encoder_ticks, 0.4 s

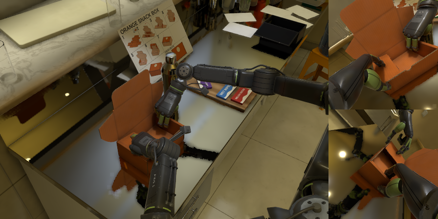R joints 69 18 -63 43 101 -71 -83, 617 -92 42, 16 7 -99, -7 100 6, 3, tips 17 36 124, 23 55 124, 5 53 123, -10 43 55, -22 42 52. L joints 67 40 -78 102 35 -54 65, 570 90 83, 18 -21 -96, -96 17 -22, 63, tips 13 -12 127, 23 -85 127, 6 -93 125, -10 -40 63, -21 -39 57. Torso joints 388. Base. Camera 115 620 911, 43 -60 -67, -82 -58 -1
2836,2251,1327,2541,3193,1243,1102,3,17,36,124,23,55,124,5,53,123,-10,43,55,-22,42,52,2807,2501,1161,3208,2442,1436,2784,63,13,-12,127,23,-85,127,6,-93,125,-10,-40,63,-21,-39,57,388,0,0,2048

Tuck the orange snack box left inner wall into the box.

2827,2240,1327,2510,3198,1238,1084,0,19,69,108,21,43,118,5,44,118,-11,43,56,-21,42,52,2834,2472,1145,3177,2491,1393,2746,62,15,-11,125,23,-87,126,6,-90,125,-10,-40,59,-21,-39,53,388,0,0,2048
